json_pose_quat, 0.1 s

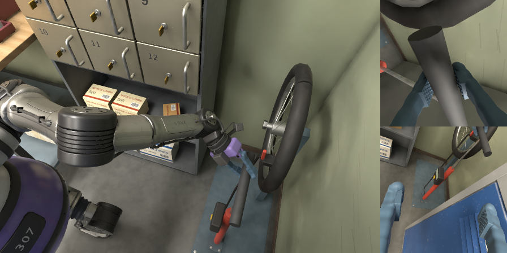R 398 -72 893, 31 79 -53, 94 -19 28, 100. L 654 357 819, 76 -19 -62, 63 0 77, 23. Camera 590 16 1492, -18 54 -82, 95 32 0
{"right": {"position": [0.398, -0.072, 0.893], "rotation": [0.203, -0.631, -0.605, -0.442], "gripper": 0.100}, "left": {"position": [0.654, 0.357, 0.819], "rotation": [0.362, 0.664, 0.609, 0.240], "gripper": 0.023}}

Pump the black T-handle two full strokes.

{"right": {"position": [0.401, -0.071, 0.892], "rotation": [0.203, -0.632, -0.605, -0.440]}, "left": {"position": [0.652, 0.356, 0.781], "rotation": [0.343, 0.670, 0.619, 0.226], "gripper": 0.000}}
